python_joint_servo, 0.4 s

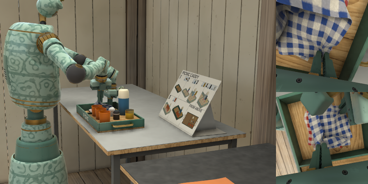R joints 29 66 -39 133 103 -102 -5, 329 -258 101, 0 21 -98, 100 2 1, 2. L joints 67 -22 -85 47 94 -99 -80, 413 -166 23, -7 -3 -100, -1 100 -3, 6. Torso joints 340. Base. Camera -256 -2318 556, 36 91 -19, 93 -37 0
right.servo_j([0.504, 1.154, -0.677, 2.314, 1.793, -1.780, -0.094])
right.gripper.move(0.002)
left.servo_j([1.169, -0.383, -1.489, 0.817, 1.632, -1.723, -1.396])
left.gripper.move(0.006)
torso.move(0.340)
base.move(0.000, 0.000, 0.000)

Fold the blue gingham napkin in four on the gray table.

right.servo_j([0.515, 1.161, -0.675, 2.318, 1.810, -1.786, -0.089])
right.gripper.move(0.001)
left.servo_j([1.177, -0.374, -1.476, 0.836, 1.658, -1.746, -1.371])
left.gripper.move(0.001)
